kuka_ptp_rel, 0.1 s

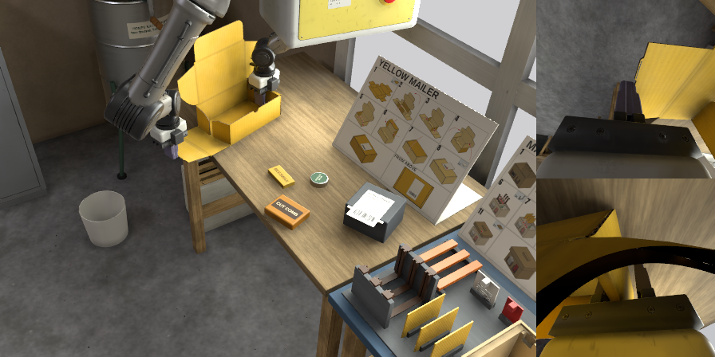R joints 49 0 -106 45 66 -51 33, 468 -6 30, 0 1 -100, 44 -90 -1, 26. L joints -7 39 -31 90 31 -65 52, 291 350 31, 0 1 -100, 44 -90 -1, 0. Torso joints 610. Base. Camera -1039 558 1059, 71 -27 -65, -35 -93 1

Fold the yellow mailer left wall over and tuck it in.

L: PTP_REL {A1 -0.03, A2 0.25, A3 0.16, A4 1.58, A5 -0.05, A6 -1.28, A7 0.69}
L: GRIP(0.4)
